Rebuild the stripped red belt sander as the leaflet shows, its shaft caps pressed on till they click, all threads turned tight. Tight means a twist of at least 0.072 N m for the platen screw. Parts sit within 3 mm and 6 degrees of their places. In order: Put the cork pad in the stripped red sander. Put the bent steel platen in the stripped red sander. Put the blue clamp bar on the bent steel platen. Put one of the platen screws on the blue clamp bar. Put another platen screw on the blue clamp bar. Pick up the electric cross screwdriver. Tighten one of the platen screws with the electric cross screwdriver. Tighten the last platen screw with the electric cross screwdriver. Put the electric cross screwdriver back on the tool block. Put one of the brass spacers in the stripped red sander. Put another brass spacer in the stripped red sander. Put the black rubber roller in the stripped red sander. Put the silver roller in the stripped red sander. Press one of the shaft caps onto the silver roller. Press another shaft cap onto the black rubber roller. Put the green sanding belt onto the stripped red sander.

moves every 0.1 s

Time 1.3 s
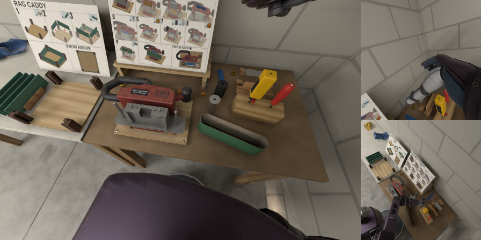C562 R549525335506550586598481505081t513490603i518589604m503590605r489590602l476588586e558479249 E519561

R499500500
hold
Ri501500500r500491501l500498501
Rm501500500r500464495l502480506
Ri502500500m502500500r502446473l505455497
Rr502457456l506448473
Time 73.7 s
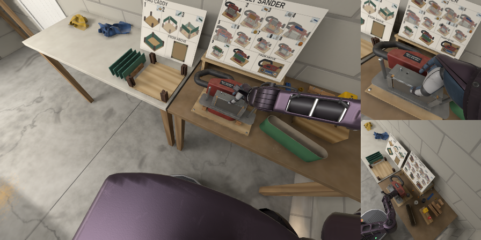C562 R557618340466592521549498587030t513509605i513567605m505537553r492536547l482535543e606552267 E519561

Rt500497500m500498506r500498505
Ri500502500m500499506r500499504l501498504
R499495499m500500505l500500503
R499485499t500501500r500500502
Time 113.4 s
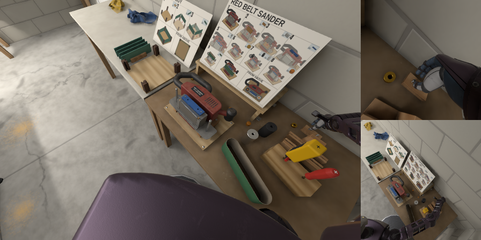C562 R658647319500600500577500563018t512524604i520554605m505555605r492534555l483533550e609568255 E519561

R498505499
R497510498
R497511499
R498508499
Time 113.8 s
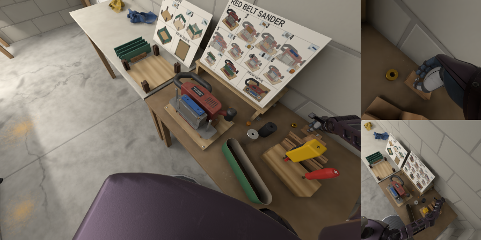C562 R658651319500600500577500563018t512524604i520554605m505555605r492534555l483533550e608570256 E519561

hold
R498501499
Rt500505500i500495500m500495500
hold
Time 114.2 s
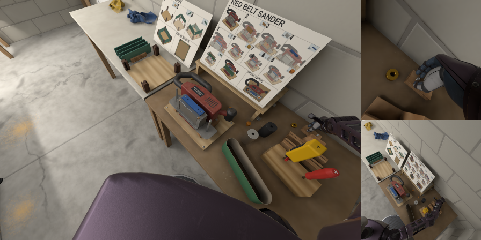C562 R658651319500600500577500563014t512526604i520553606m505553605r492534555l483533550e608571257 E519561

Ri500494500m500495500
Rt500504500i499495499m500495500
Rt500502499i499497499m500499499
Rt500502499i499497499m500499499r500500499l500500499
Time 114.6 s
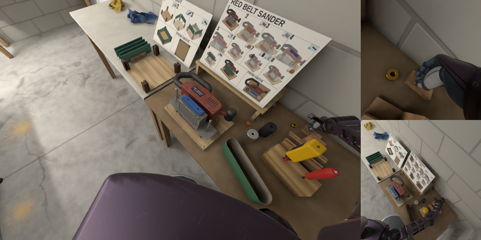C562 R658652319500600500577500563005t512530604i520548605m505548605r492534555l483533550e608571257 E519561

Rt500502500r500500498l500500498
hold
Rr500500498
Ri500498500l500500499
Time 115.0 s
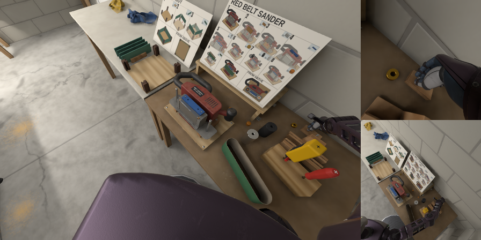C562 R658651319500600500577500563004t512532604i520548605m505548604r492534553l482533548e608571257 E519561

Rm500499500
hold
hold
R499497500t500502499m500498500
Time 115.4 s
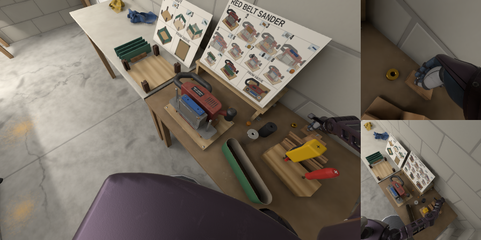C562 R658651319500600500577500563004t513531604i520547605m505548605r492534553l482533548e608571257 E519561

R499494500
R499491499i500498499m500499500
R498489499
R498487499
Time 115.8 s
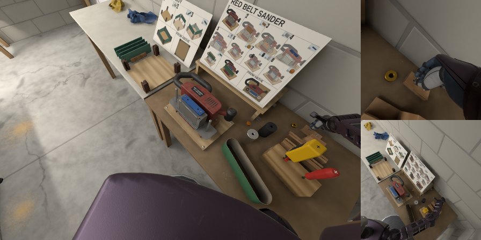C562 R658648319500600500577500563003t513531604i520546605m505547605r492534553l482533548e609569256 E519561

R498487499e504488497
hold
R499496499
hold
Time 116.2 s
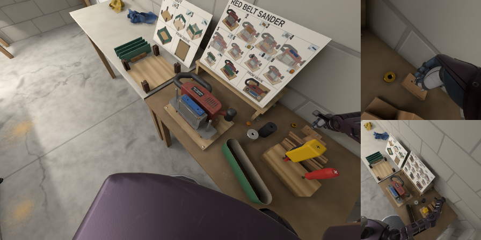C562 R658646319500600500577500563003t512531604i520546605m505547605r492534553l482533548e610566255 E519561

hold
R484491501500498499500e506492489
R469482504500496499500e510484481
R458474507501494499500
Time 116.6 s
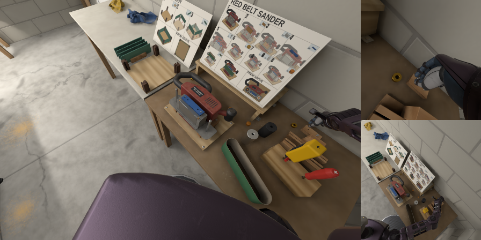C562 R650641320501600500575499566003t512531604i520546605m505547605r492534553l482533548e612562251 E519561

R452471507501494499500
R450470507501493499500
R450471507501493499500
R450471507500493500500e502486496
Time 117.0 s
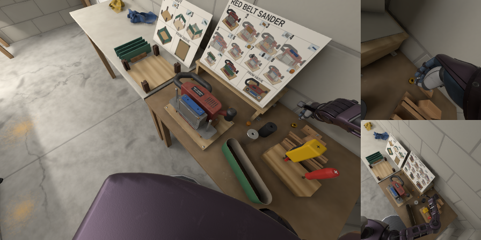C562 R630629323503600502568496573003t512531604i520546605m505547605r492534553l482533548e615556244 E519561

R450471507500493500500e501487499
R450472507500493500500e500488503
R449472507500493499500e499490505
R450471508500493499500e497489510
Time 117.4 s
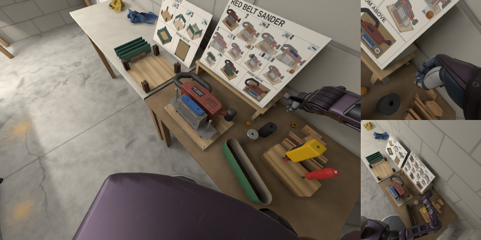C562 R610617326504600503561495579003t512531604i520546605m505547605r492534553l482533548e615551245 E519561

R450471508500494500500e496488513
R452472507501494500500e494487516
R456475506501494500500e494485515
R466480505500495500500e493487515
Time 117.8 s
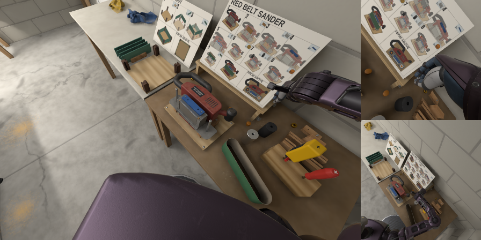C562 R592607329504600505554494584003t512531604i520546605m505547605r492534553l482533548e613546251 E519561

R476486503500497500500
R486492502500498500500
R492495501
hold
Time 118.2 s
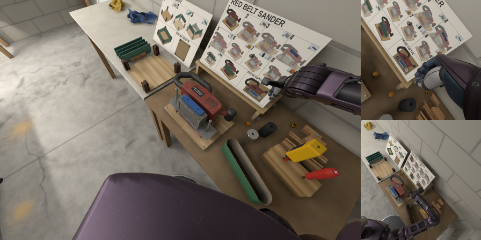C562 R587603330504600505552494585003t512531604i520546605m505547605r492534553l482533548e612543254 E519561

hold
hold
B500502500
B498509498
B496520496
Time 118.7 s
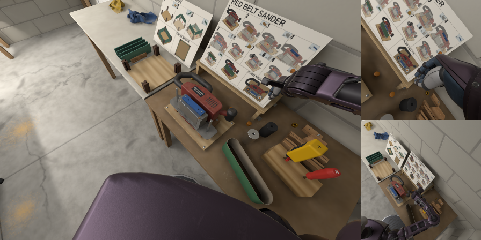C562 R586604330503600505552494585003t512531604i520546605m505547605r492534553l482533548e611543254 E519561

B494531494
Rt501502499m500498499 B493540493
B492548491
B490556489
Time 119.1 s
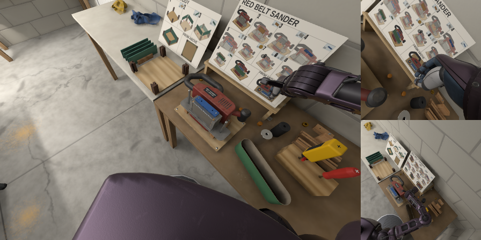C562 R586603330504600505552494585003t513531604i520546605m505547605r492534553l482533548e614543255 E519561

B489561488
B488565488
B488568487
B488570487
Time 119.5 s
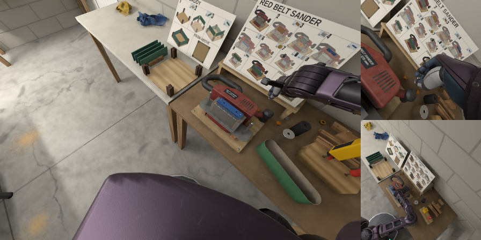C562 R587603330504600505552494585003t513531604i520546605m505547605r492534553l482533548e615543255 E519561

B488568487
B488567487
B489562488
B490556490
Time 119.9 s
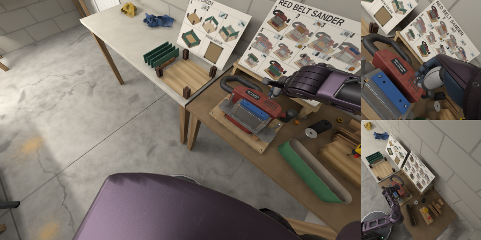C562 R587603330504600505552494585003t513531604i520546605m505547605r492534553l482533548e612543254 E519561

B491549491
B493541492
B495531494
B496521496
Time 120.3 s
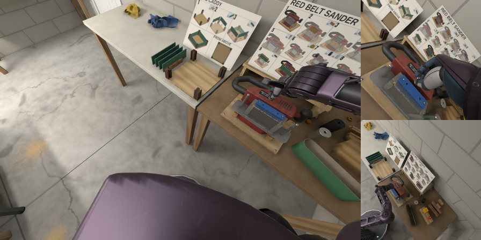C562 R588603330504600505552494585003t513531604i520546605m505547605r492534553l482533548e614543254 E519561

B498510498
hold
hold
hold
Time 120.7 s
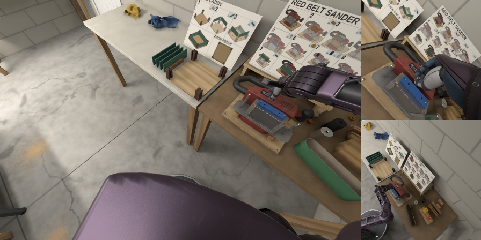C562 R587603330504600505552494585003t513531604i520546605m505547605r492534553l482533548e611543254 E519561

hold
hold
hold
hold
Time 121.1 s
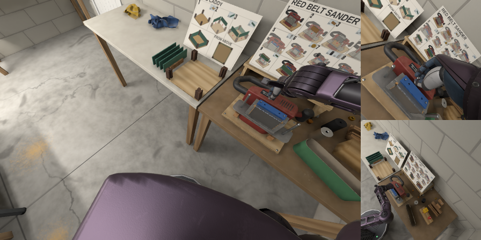C562 R587603330504600505552494585003t513531604i520546605m505547605r492534553l482533548e612543254 E519561

R501509499
R503518499
R503519500
R501514500500501500500
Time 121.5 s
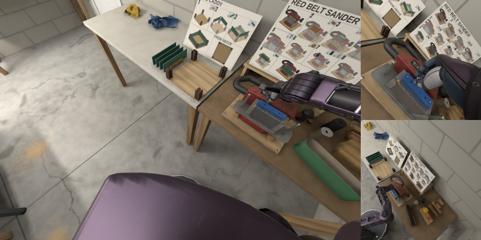C562 R588610330504600505552494585003t513531604i520546605m505547605r492534553l482533548e612546254 E519561

R499508500
R499504500
hold
R499501499t499502500m500499500
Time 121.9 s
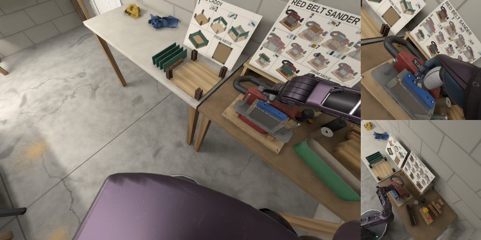C562 R588611330504600505553494585003t513531604i520546605m505547605r492534553l482533548e612547255 E519561

hold
hold
hold
R498501499
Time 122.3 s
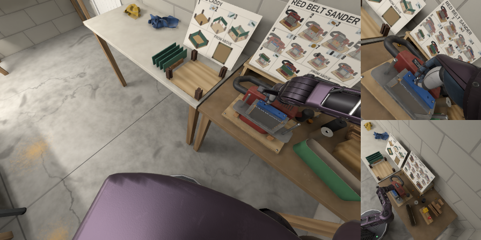C562 R588612330504600505553494585003t512531604i520546605m505547605r492534553l482533548e612547255 E519561

R498503499
R498503499
R499502500
R499502500
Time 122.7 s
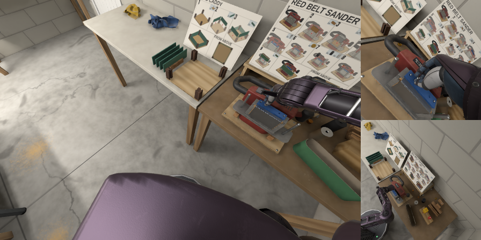C562 R588613330504600505553494585003t512531604i520546605m505547605r492534553l482533548e612548255 E519561

hold
R498501499
hold
R499500500
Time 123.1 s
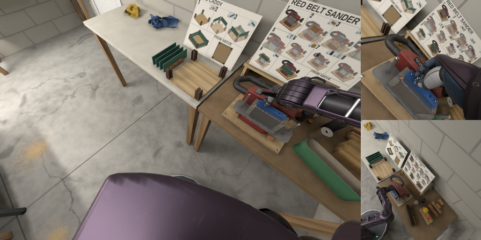C562 R588614330504600505553494585003t512531604i520546605m505547605r492534553l482533548e612548255 E519561

R499500500
hold
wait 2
R499501499
R499502500t501503499
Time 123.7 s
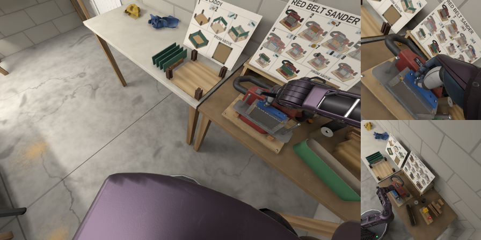C562 R588614330504600505553494585003t512531604i520546605m505547605r492534553l482533548e612549255 E519561

R499503500
R499503500
hold
hold
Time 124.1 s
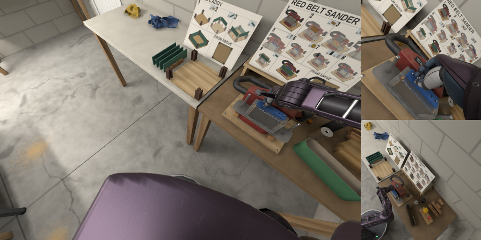C562 R588615330504600505553494585002t513532604i520546605m505547605r492534553l482533548e612549256 E519561

Rt500501500i500499500m500499500
Rt500499500i500499500m500499500
Rt500497500i500502500m500502500
Rt500495500i500504500m500505500
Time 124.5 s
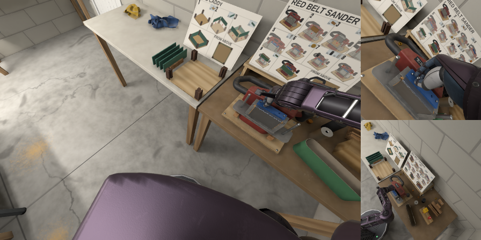C562 R588615330504600505553494585004t513531604i520548605m505548605r492534553l482533548e612549256 E519561

Rt500494501i500505500m500505500
Rt500495501m500504500
Rt500494501
hold
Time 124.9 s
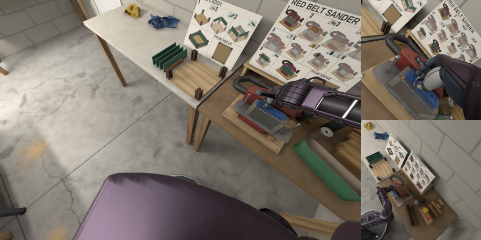C562 R588615330504600505553494585014t513526604i520552605m505552605r492534553l482533548e612549256 E519561

Rt500498500i500501500m500501500
Rt500501500i500502500
R499494499t500501500
R499483499
R498475500r500500501l500500501e501485496
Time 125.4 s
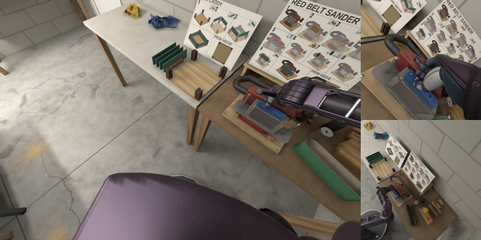C562 R588612330504600505553494585015t513526604i520553605m505553605r492534553l482533548e612548255 E519561

R498474500t500499500m500501500r500500502
R498480500
R499489499r500500502l500500501
Rl500500501
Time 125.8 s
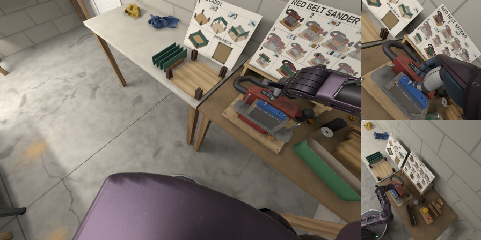C562 R588604330504600505553494585017t513525604i520554605m505554605r492534555l482533549e612543254 E519561

hold
Rl500500501
R499505501t500499500i499501500
R499513501
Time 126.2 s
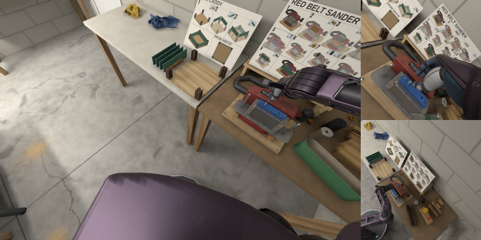C562 R588605330504600505553494585017t513525604i520554605m505554605r492534555l482533550e612544254 E519561

R500519501i500501500
R500519500
R499516500
R499511500
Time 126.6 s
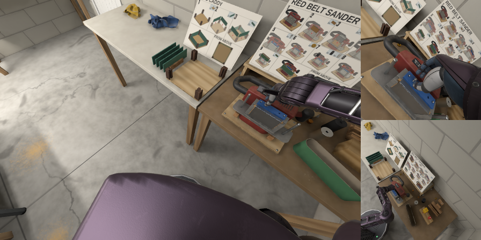C562 R588613330504600505553494585018t513524604i520555605m505554605r492534555l482533550e612548255 E519561

R499507499
R498504499
R498502498
hold
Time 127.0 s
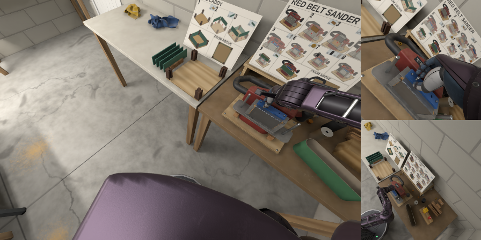C562 R588615330504600505553494585018t513524604i520555605m505554605r492534555l482533550e612549256 E519561

hold
Rt500504500i500496500m500495500
hold
Rt500504500i500495500m500495500
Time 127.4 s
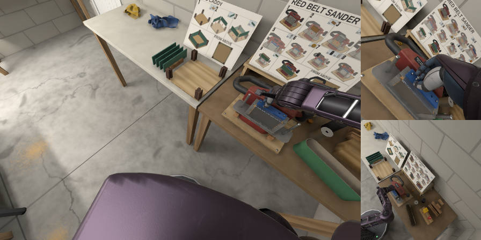C562 R588615330504600505553494585011t513527604i520551605m505550605r492534555l482533550e612549255 E519561

Rt500504500i500495500m500496500
Rt500504500
Rt500501500i499500500m500499500
Rt500502499i499500499m500499499r500500499l501500499
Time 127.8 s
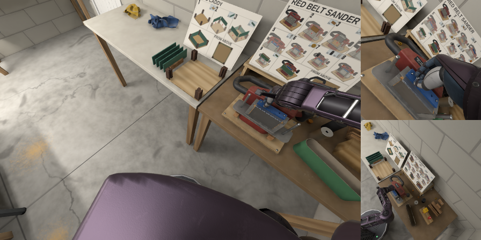C562 R588615330504600505553494585007t513529605i520548605m505548606r492534555l482533550e612549255 E519561

Rr500500498l501500498
Rt500504499i500498500m500497499
Rr500501498
Rm500498500l500500499
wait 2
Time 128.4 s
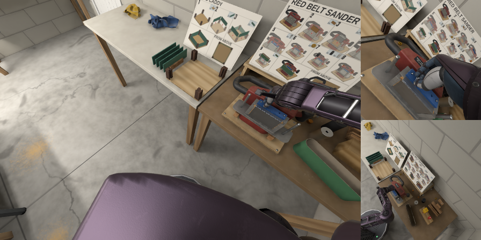C562 R588615330504600505553494585006t513529605i520548605m505547605r492534553l482533548e612549255 E519561

R499500500t501509498i499496499m500496498
R499501500t501510497r500500499
Rt500503499i500499499m500499499r500500499
Rt500498500i500502500m500502500r500500501
Rt500496500i500504500m500504500r500500501
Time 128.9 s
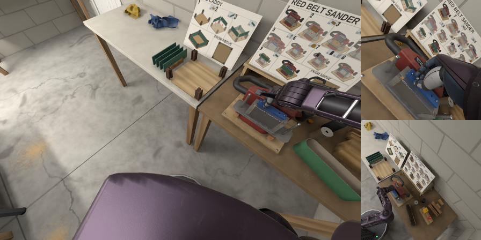C562 R588615330504600505553494585007t513528604i520548605m505548605r492534553l482533547e612549256 E519561

Rt500494500i500506500m500506500
hold
hold
Rt500499500i500503501m500501501
Rt500501500m500501501
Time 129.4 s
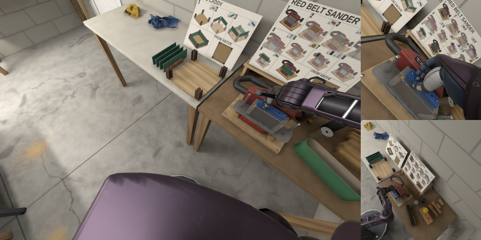C562 R588615330504600505553494585017t513523604i520553605m505552605r492534553l482533547e612549256 E519561

hold
R499498500
R499489500
R498477500i500501500m500502500e500486498
R498472500r500500501l500500501
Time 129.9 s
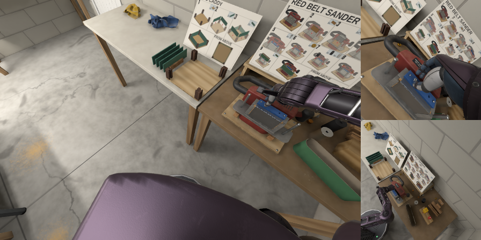C562 R588611330504600505553494585018t513524605i520555606m505553606r492534553l482533547e612547255 E519561

R498475499i500500499r500500502
R499485499i500499500l500500501
Rl500500502
hold
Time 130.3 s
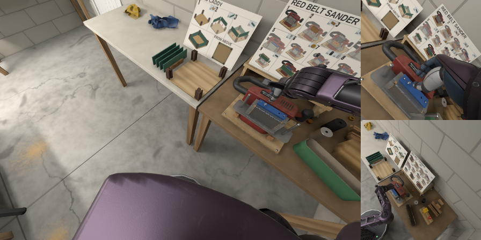C562 R588604330504600505553494585018t513524604i520554606m505555606r492534555l482533549e612544254 E519561

Rr500499501
hold
hold
B500498500
B501493501
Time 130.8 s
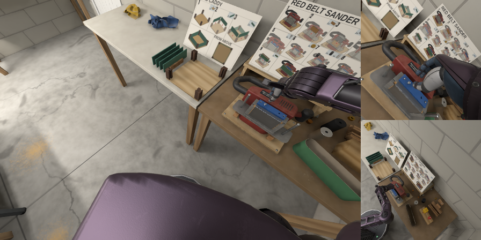C562 R588604330504600505553494585018t513524604i520554606m505555606r492533556l482533550e612544254 E519561

B502485503
B504476505
B505468506
B506460507
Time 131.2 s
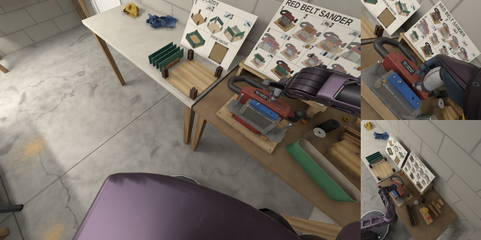C562 R589604330504600505553494585018t513524604i520554606m505555606r492533556l482533550e611544254 E519561

B507454508
B508449509
B509444510
B509441511
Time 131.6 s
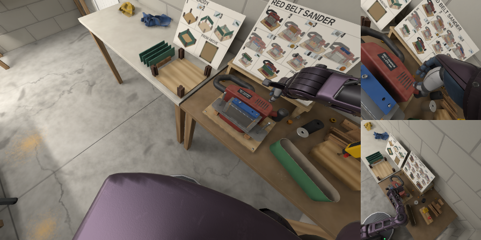C562 R589604330504600505553494585018t513524604i520554606m505555606r492533556l482533550e610544254 E519561

B510438511
B510437511
B510437511
B510438511
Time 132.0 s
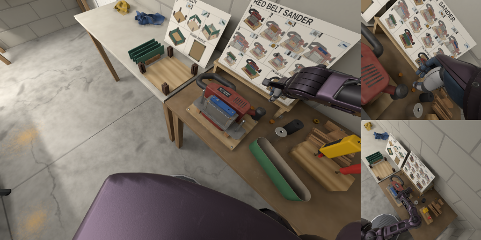C562 R588604330504600505553494585018t513524604i520554606m505555606r492533556l482533550e609544254 E519561

B509440511
B509443510
B508447509
B507454508
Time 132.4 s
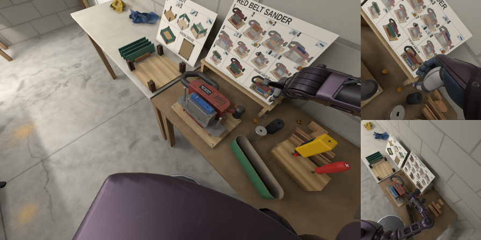C562 R588605330504600505553494585018t513524604i520554606m505555606r492533556l482533550e609544254 E519561

B506460508
B505467506
B504474505
B503482503
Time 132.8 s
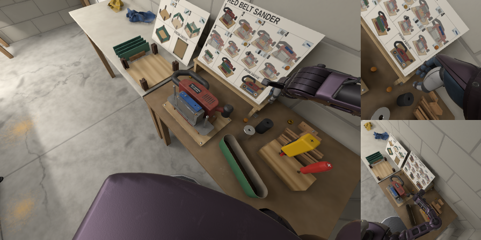C562 R588604330504600505553494585018t513524604i520554606m505555606r492533556l482533550e610544254 E519561

B501491502
hold
hold
hold
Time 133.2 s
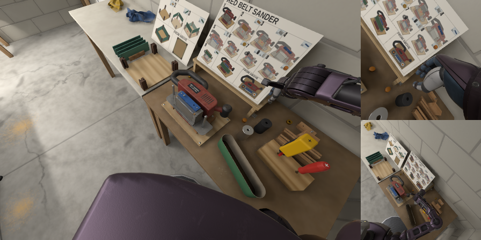C562 R588604330504600505553494585018t513524604i520554606m505555606r492533556l482533550e612544254 E519561

hold
R503501499i500501500
R514507497500502500500
R527515494500504500500
